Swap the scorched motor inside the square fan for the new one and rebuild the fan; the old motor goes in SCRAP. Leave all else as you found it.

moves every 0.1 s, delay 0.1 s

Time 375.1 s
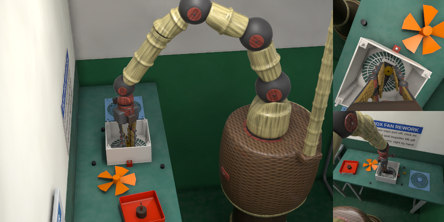C536 R461818637501600500419500441022e526665631

R501502500
R501502500
R501502500
R501502500
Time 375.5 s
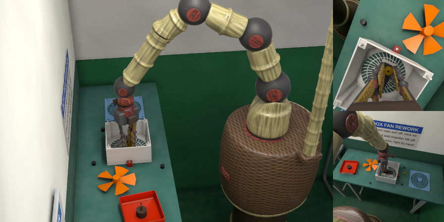C536 R461819636501600499419500441022e525666631

hold
hold
hold
R501498500500523500500
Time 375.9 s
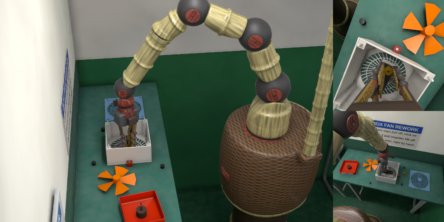C536 R461820636501600500419500441022e525667631

R501498500501546500500
R501499500501558500500
R502499500500559500505
R502498501500559500500
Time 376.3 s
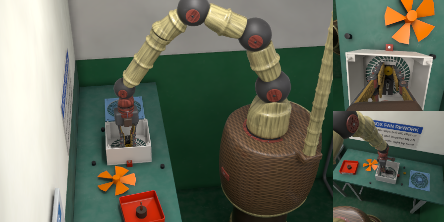C536 R461820636501600500400501498022e525667631

R502498501500559500500
R502498500500558500500
R502498500500558499500
R502498500500559499500
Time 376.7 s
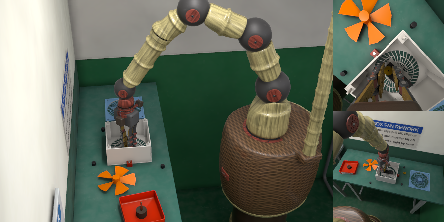C536 R461820636500600500431500573022e525667631

R502498500500559500500
R502498500500559500500
R502498499500559499500
R502498499500559499500
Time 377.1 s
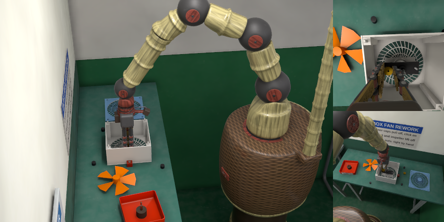C536 R461820637500600500508500600022e525667631

R502498499500558500500
R502498499500558500500
R502498499500559500500
R502498499500559500500
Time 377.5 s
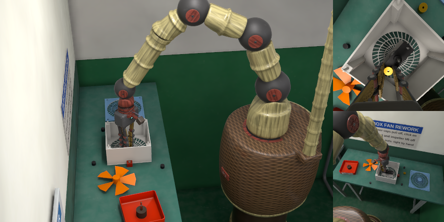C536 R461820637501600500578500562022e525667631

R501498499500559500500
R501498499500559499500
R501498499500555499510
R501498499500536500508
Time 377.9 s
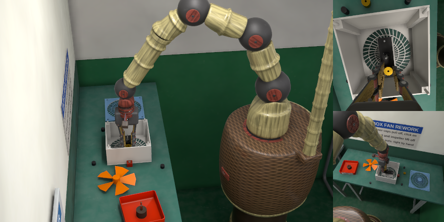C536 R462821637501600500599499484022e525667631

R501498499500515500500
hold
hold
R501499499
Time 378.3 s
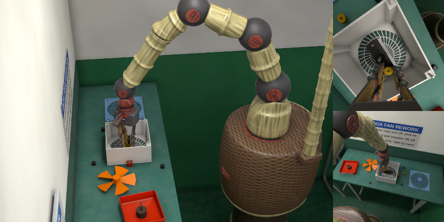C536 R461820636501600500593499462028e525667630

hold
hold
hold
R501497500500477500500
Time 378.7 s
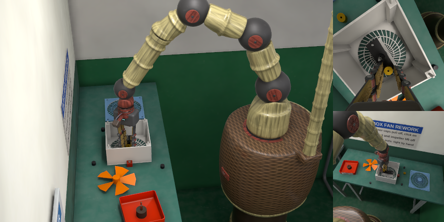C536 R461821636501600500593499463030e524667630

R501497500500454500500
R501498500500442501500
R502498500500441501500
R502498500500441500500
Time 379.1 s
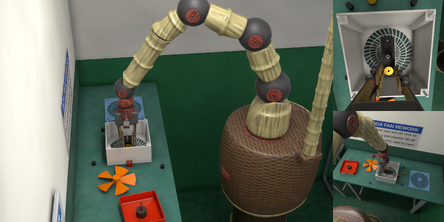C536 R461820636500600500594500533030e525667631

R501498500500441500500
R501499499500441500500
R501499499500442500500
R501498500500442500500
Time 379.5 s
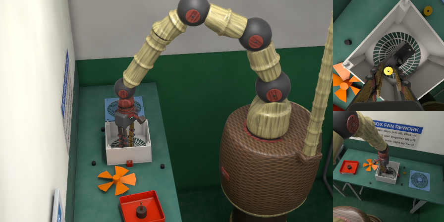C536 R461820636501600500539500592030e525667630

R501498500500441500500
R501498500500441500500
R501498499500441500500
R501498499500441501500
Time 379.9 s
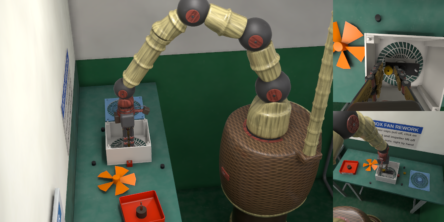C536 R461820637501600500458500591030e525667630

R501498499500441501500
R502498500500442500500
R501498500500442500500
R501499500500441500500
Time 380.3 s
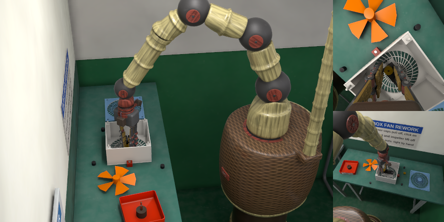C536 R461820636501600500405501531030e525667631

R501499500500441500488
R502498499500441500500
R501498499500449501500
R501498499500487500500
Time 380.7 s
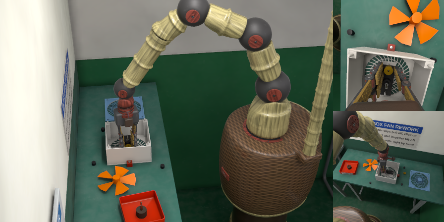C536 R461820636501600500412501453030e525667630

R501498500500530500500
R501498500500554500500
R501498500500559500500
R501498500500558500500
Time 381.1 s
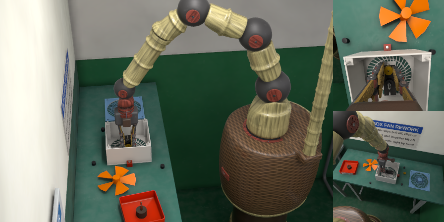C536 R461820636501600500400501509022e525667631

R501498500500558500494
R501498500500559500500
R501498499500559500500
R501498499500559500500
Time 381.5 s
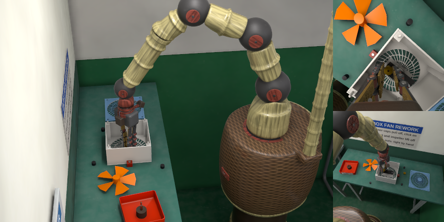C536 R461820637501600500439501579022e525667631

R501499499500559500500
R501499499500559500500
R501499499500558500500
R501499499500558500500
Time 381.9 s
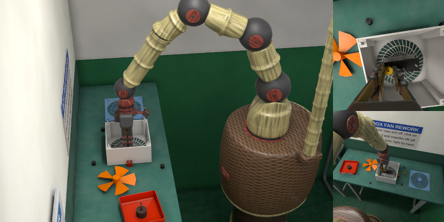C536 R461820637500600500518500598022e525667631

R501499500500559500500
R501499500500559500500
R501499500500559499500
R501499499500559500500
